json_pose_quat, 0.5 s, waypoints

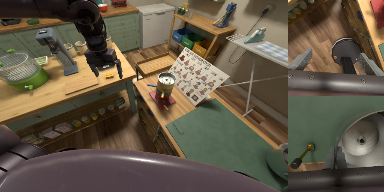R 172 -683 102, -1 1 -100, 57 -82 -1, 3. L 462 219 374, 0 0 -100, 0 -100 0, 110. Base. Camera 127 4 691, 58 7 -81, 12 -99 0
{"right": {"position": [0.172, -0.683, 0.102], "rotation": [0.005, -0.954, -0.300, 0.001], "gripper": 0.003}, "left": {"position": [0.462, 0.219, 0.374], "rotation": [0.001, -1.000, 0.000, 0.002], "gripper": 0.110}, "base": [0.000, 0.000, 0.000]}

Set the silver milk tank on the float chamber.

{"right": {"position": [0.269, -0.528, 0.129], "rotation": [0.000, -0.954, -0.299, -0.001], "gripper": 0.000}, "left": {"position": [0.462, 0.221, 0.374], "rotation": [0.000, -1.000, 0.000, 0.001]}}
